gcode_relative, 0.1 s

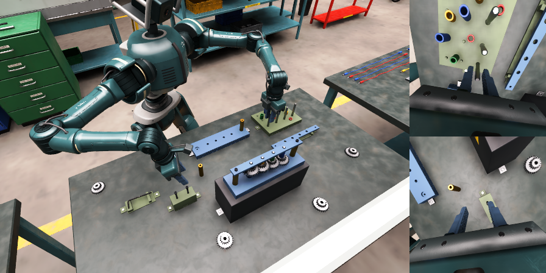R 389 -353 129, 24 23 -94, 71 -71 0, 46. L 525 136 75, -1 2 -100, 86 -52 -1, 22. Base. Camera 722 -667 779, -41 56 -72, 84 54 -6

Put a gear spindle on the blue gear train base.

T2 G91 G1 X-0.1 Y0.2 Z-0.4 A0.0 B0.0 C0.0 S0.0
